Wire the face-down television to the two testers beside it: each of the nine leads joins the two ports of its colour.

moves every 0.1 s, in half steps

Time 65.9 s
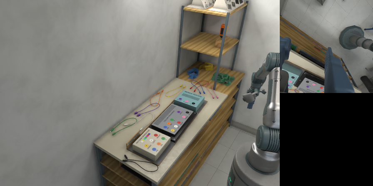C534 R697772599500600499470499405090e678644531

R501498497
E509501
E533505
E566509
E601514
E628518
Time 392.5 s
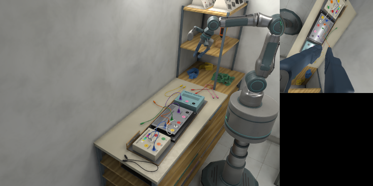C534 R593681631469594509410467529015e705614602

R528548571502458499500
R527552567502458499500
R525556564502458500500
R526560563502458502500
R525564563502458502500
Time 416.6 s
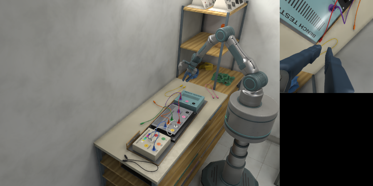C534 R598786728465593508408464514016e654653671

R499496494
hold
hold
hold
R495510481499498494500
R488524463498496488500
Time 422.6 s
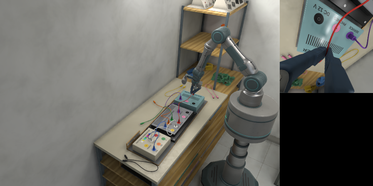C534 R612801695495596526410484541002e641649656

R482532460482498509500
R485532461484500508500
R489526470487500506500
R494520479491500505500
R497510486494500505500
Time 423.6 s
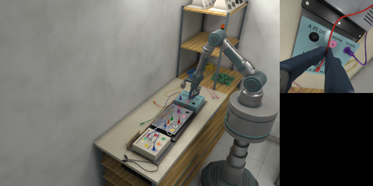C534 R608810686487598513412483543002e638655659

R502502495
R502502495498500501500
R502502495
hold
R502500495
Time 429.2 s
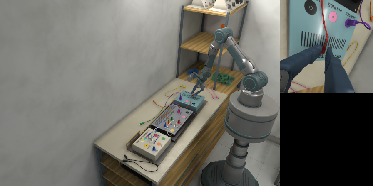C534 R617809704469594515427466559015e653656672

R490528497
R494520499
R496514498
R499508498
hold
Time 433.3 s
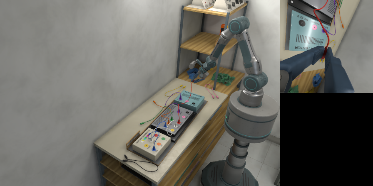C534 R609766693456586527428448546008e666627642

R453416395510474508500
R446434383507472508500
R445448375505470509500
R443462370503466507500
R442470366502466506500
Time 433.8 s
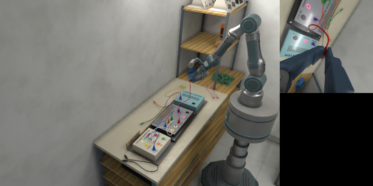C534 R596750664444581520423441524008e674618621

R441478366497468505500
R444486368492474508500
R447492376481488514500
R452496387469506518500
R455498398459520521500
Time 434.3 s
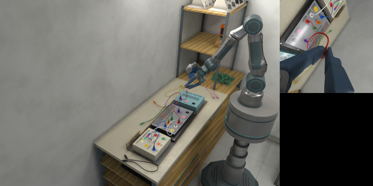C534 R582746633436576504426436520008e673617613

R456500404453528521500
R456502405451534521500
R456504402450536522500
R456508399452536521500
R455512398454536519500
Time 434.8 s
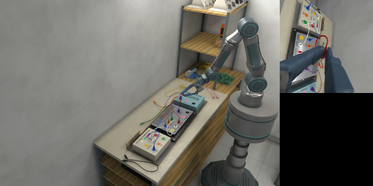C534 R571747609423563497450442564008e662620607

R452518396456536520500
R453524398458536520500
R455530402463536521500
R457536405468538521500
R459546411473540524500
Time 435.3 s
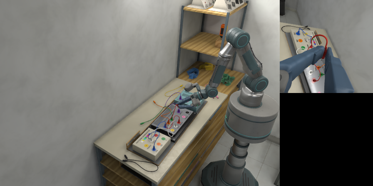C534 R558754583413549506485463592008e642632587

R463554417477542525500
R467564428479544527500
R473570438480546530500
R480578452484548532500
R485582462485546533500
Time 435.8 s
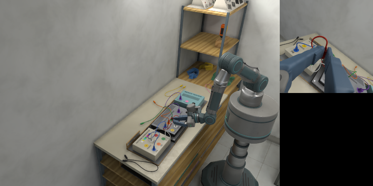C534 R549772565411530535530482594008e627660556

R490588476486542530500
R493592486489536525500
R492592497492524517500
R487588504496512508500
R474566519499504503500
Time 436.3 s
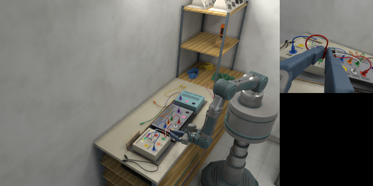C534 R546795561419517556557498582008e620693542

R462544530
R450524537
R447512540
R445504540
R447502541
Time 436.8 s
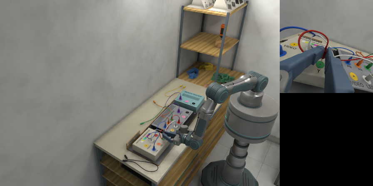C534 R533803570420517557557498582008e612702550

R447502541
R451498539
R460496531500500500500
R471496523
R486496512
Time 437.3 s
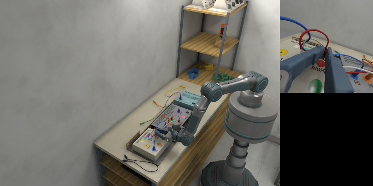C534 R521803578420517557558497582008e607704558

hold
hold
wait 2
R502496504
R503496505
R503496505
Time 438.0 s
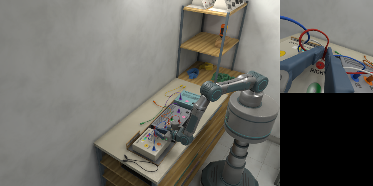C534 R521803579420517557557497582008e607704559

hold
hold
R501504506
R499510510
R493512517
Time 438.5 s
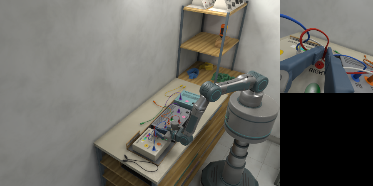C534 R520805581420517557557497582008e606706560

R489508517
R493504513
R502500504
R511496492
R518494483
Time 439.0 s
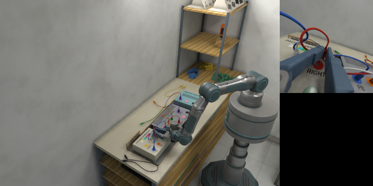C534 R520806581420517557557498582008e606707561

R519494481
R515492485
R508492493
hold
R503496501
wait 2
R503500501
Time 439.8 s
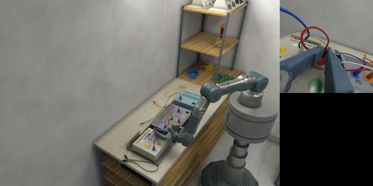C534 R522805579420517557557497582008e607706558

R502506499
R502510499
R502512499
R504512500
R506512499
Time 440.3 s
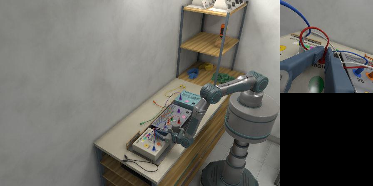C534 R522808578420517557558498582008e607709558

hold
hold
hold
R504500500
R503498501499500498511
hold
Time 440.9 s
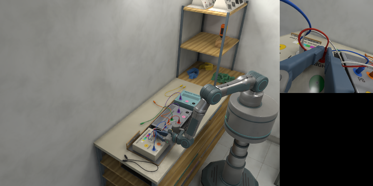C534 R522809578420517557558497582010e607710558

hold
hold
hold
hold
R504496500
R511496499498498496500
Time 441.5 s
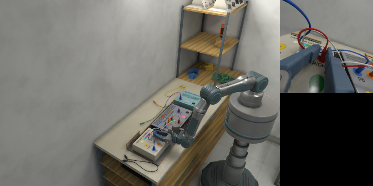C534 R522809578420517557558497582019e607710558

R516498496494500494500
R521502493492500489500
R520508491490500487500
R508506498492500491500
R493504508
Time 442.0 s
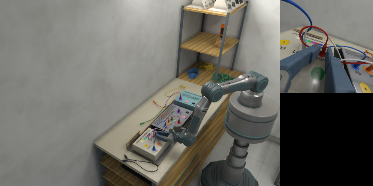C534 R526810576421527555557498582019e608704557

R484500517
R482498516
R483496515
R487496513
R492496510
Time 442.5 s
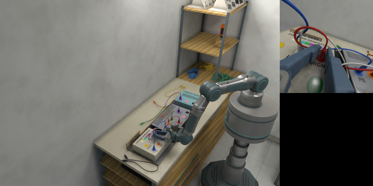C534 R521811580422528555557498582019e606705560

hold
hold
hold
R502496499
R502494496500500500490
hold
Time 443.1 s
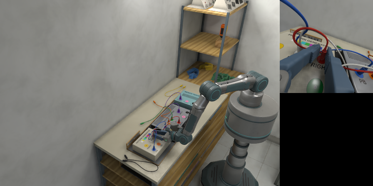C534 R520810580422528555557498582019e606705561

R502496499
hold
hold
hold
R502498503500500500497
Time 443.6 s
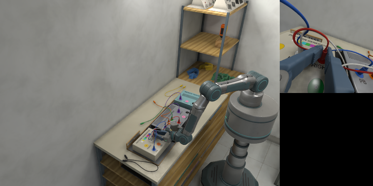C534 R520810580422528555557498582012e606705560

R502498503500500500497
R502498503500500500497
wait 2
R504502502
R504504502
R502508503
R502512503
hold
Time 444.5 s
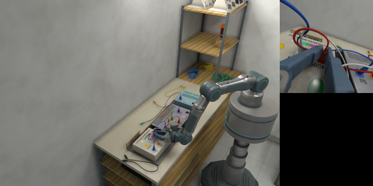C534 R520810580421527555557498582011e606706560

hold
hold
R503504501502500499494
R503498501502500499505
hold
hold
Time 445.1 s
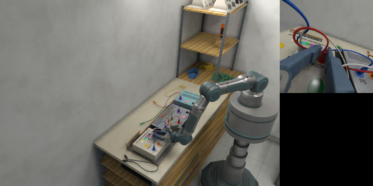C534 R520811580422527556557497582017e606706560

hold
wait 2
R503496501
R503492501
R502490503
R502490503
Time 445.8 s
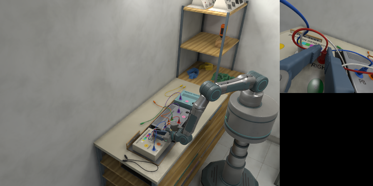C534 R520810580421527556557497582017e606705560

hold
hold
R503496501500500500490
hold
hold
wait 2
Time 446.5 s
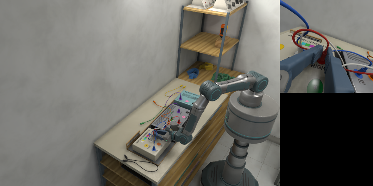C534 R520810580422527556557497582011e606705560

hold
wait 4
R503504501
R503510501
R503516501
R503524501
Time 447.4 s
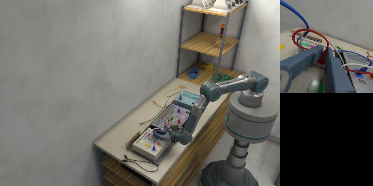C534 R520810580421526556557498582011e606706560

R503528501
R503530501
R503524501
hold
hold
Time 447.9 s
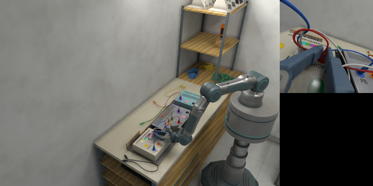C534 R520811580421526556557498582011e606708560

R504508502
R504494502
R504490502
hold
hold
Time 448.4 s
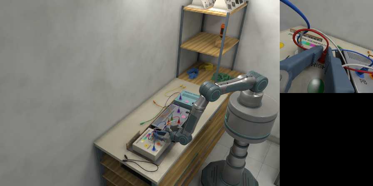C534 R520811580422528556557497582011e606705560

hold
hold
hold
hold
R503492501
hold
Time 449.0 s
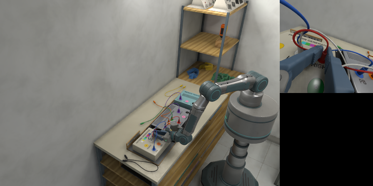C534 R520810580422527556557497582011e606705560

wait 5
R504492502
hold
hold
R503494501
hold
R503494501498500501500
hold
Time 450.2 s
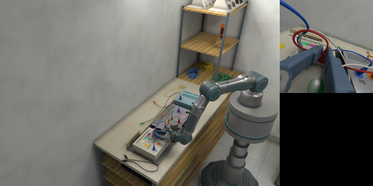C534 R520810580422527556557497582011e606705560

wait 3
R503492501
hold
R503492501
hold
hold
R503482501
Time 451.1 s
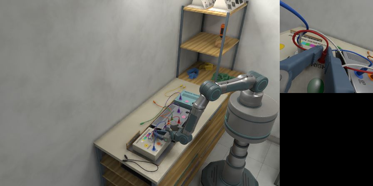C534 R520809580421527556557497582011e606704560

R504474502499500503500
R504480502
R503494501
R502504499
R502504499
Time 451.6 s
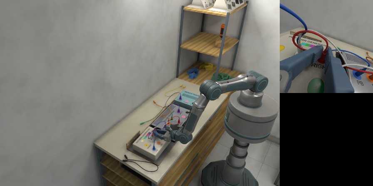C534 R520808580421527556557497582011e606703561

R503502498
hold
hold
hold
R502502499
R502508499
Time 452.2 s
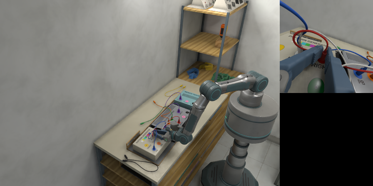C534 R521809580421527556557498582011e606704560

R502514499
R501516497
R503516498
R503522498
hold
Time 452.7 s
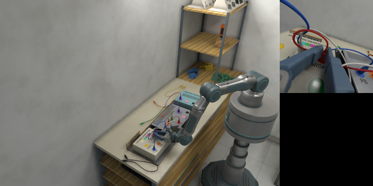C534 R521811580421526556558499582011e606707560

hold
R502504499
R502490499
R503486498
hold
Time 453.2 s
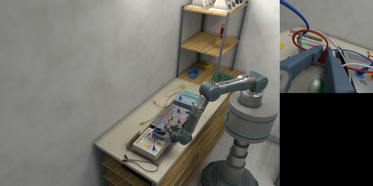C534 R520810580421527556557498582011e606705560

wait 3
R503494501
hold
hold
R503504501
R503512501
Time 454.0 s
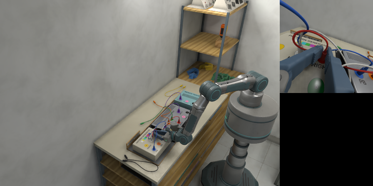C534 R520810580421527556557498582011e606705560

R503512501
R502506499500500500510
R502502499500500500506
R502498499
hold
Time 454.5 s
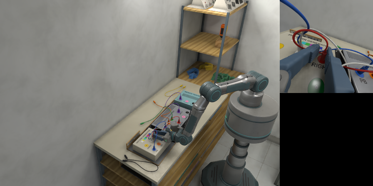C534 R521811580421526556558498582021e606707560

hold
R509494495
R518490491
R533482482
R546478472
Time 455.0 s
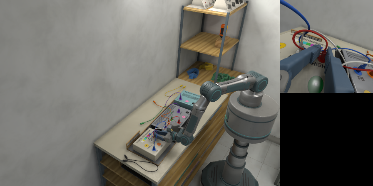C534 R523809578421526556557498582017e607704559

R553476465
R554474462
R554470462
R550464464
R546464471
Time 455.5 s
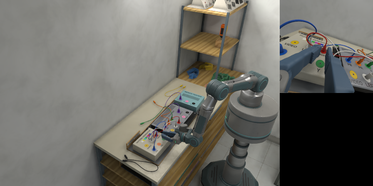C534 R536803568421526555557498582017e614696550

R537466477
R523478488
hold
hold
hold
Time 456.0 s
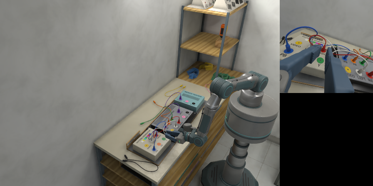C534 R541799565421526556557498582017e617691547

hold
R503496501
hold
R503498501
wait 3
R504480500493506500500
R507464500485514498500
R510454500475524493500
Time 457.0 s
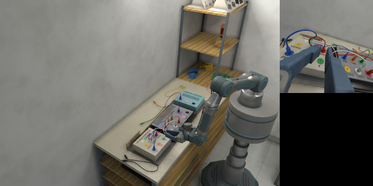C534 R541795565424529558561502579017e618687547

R511456503470532484500
R509452502469532472500
R506450505469526462500
R504450505464520458500
R502452504460514459500
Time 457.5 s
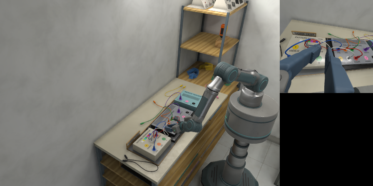C534 R543784565451562561579502561017e622667556

R502450501456506466500
R501450498453500469500
R500446500458490476500
R497446500470480479500
R499446502490464483500
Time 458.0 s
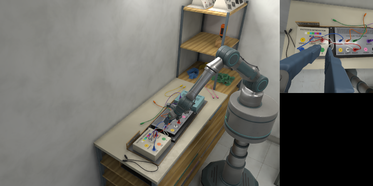C534 R542772565468589533577504564017e627649572

R499448502507452485500
R499448504517446488500
R497448505519444489500
R497448507519444489500
R498450505520446490500
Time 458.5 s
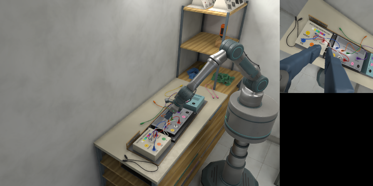C534 R541759565464589528540488591017e633642577

R500456504518454491500
R499464502515464492500
R500480502508480497500
hold
hold
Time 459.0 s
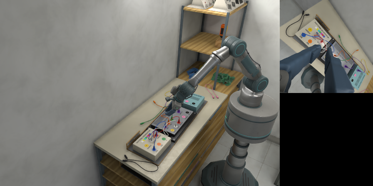C534 R540752566462588527514477596017e636639578

hold
hold
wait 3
B501504500
B503516500
R502498500 B506530500
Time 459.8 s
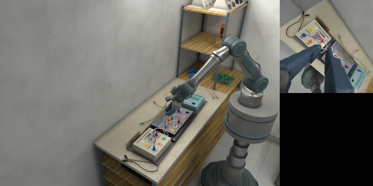C534 R539752565461588527514477596017e635639576

B507537499
B506531499
B503516500
hold
hold
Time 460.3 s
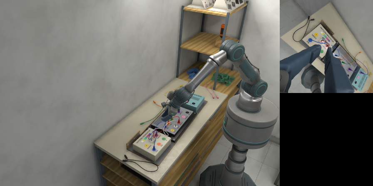C534 R533752553462588527515477596017e630638566

hold
hold
hold
hold
hold
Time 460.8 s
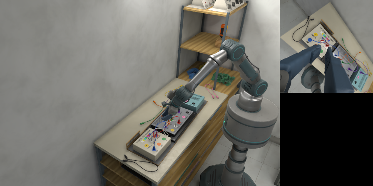C534 R533753554462588527514477596017e629639566

R493492528500498498497
R483488555502494496497
R468488593504488492500
R461492619508482490500
R454508634508478488500
